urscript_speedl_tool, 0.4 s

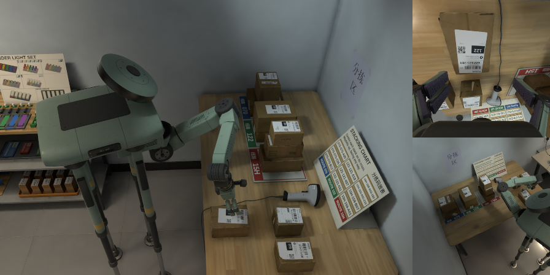R 115 1259 930, 32 94 16, -5 -15 99, 120. Base. Camera 1438, 0 69 73, 100 1 0

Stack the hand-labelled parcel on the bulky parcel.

speedl(in_tool([0.058, -0.059, 0.047, -0.03, 0.02, 0.01]), a=5)
rq_move(0)
set_base([0.000, 0.000, 0.000])
